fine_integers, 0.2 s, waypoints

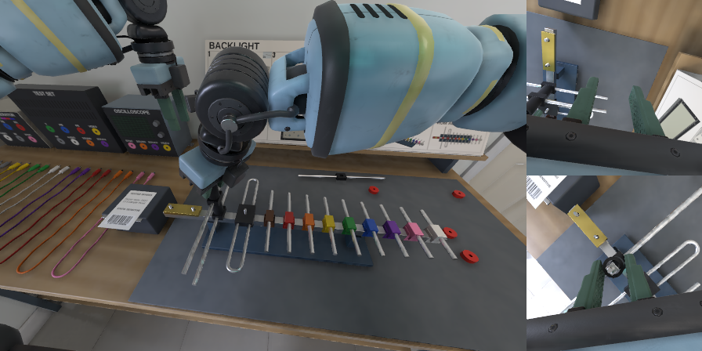R 445 133 180, 22 37 -90, 86 -50 0, 27. L 589 248 247, 0 -1 -100, 100 -1 0, 40. Base. Camera 210 8 428, 74 8 -67, 10 -99 0
44456,13331,18020,-24826,-14302,-5699,2670,58925,24823,24701,22263,22040,-48,3985,0,0,0

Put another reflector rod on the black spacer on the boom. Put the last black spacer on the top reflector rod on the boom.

44478,13370,17830,-24822,-14306,-5697,3437,58942,24927,24650,22261,22030,-15,3985,14,35,1
